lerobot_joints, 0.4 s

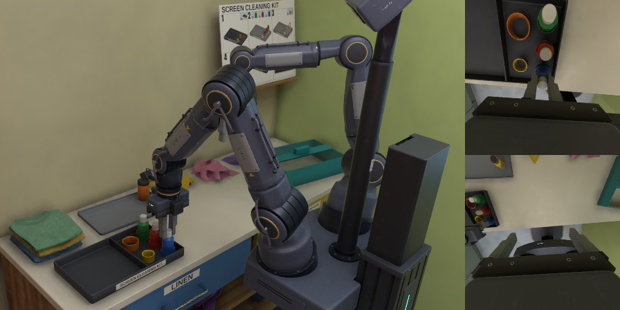R joints -52 27 -10 85 -10 83 45, 376 28 292, 0 0 -100, 0 -100 0, 110. L joints 7 14 -10 122 -27 41 4, 347 314 78, 0 0 -100, 1 -100 0, 21. Torso joints 501. Base. Camera -549 1070 854, 61 -68 -41, -72 -69 7
{"right_j1.pos": -51.7, "right_j2.pos": 27.1, "right_j3.pos": -10.0, "right_j4.pos": 84.5, "right_j5.pos": -10.3, "right_j6.pos": 82.6, "right_j7.pos": 44.8, "right_grip.pos": 100, "left_j1.pos": 7.1, "left_j2.pos": 14.0, "left_j3.pos": -9.7, "left_j4.pos": 122.5, "left_j5.pos": -26.8, "left_j6.pos": 40.8, "left_j7.pos": 4.1, "left_grip.pos": 19, "t1.pos": 501.5, "forward.pos": 0.0, "left.pos": 0.0, "turn_left.pos": 0.0}

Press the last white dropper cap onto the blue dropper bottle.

{"right_j1.pos": -51.7, "right_j2.pos": 27.1, "right_j3.pos": -10.0, "right_j4.pos": 84.6, "right_j5.pos": -10.3, "right_j6.pos": 82.5, "right_j7.pos": 44.8, "right_grip.pos": 100, "left_j1.pos": 7.2, "left_j2.pos": 14.7, "left_j3.pos": -9.8, "left_j4.pos": 122.5, "left_j5.pos": -27.0, "left_j6.pos": 40.1, "left_j7.pos": 4.2, "left_grip.pos": 0, "t1.pos": 501.6, "forward.pos": -0.2, "left.pos": 0.0, "turn_left.pos": 0.0}
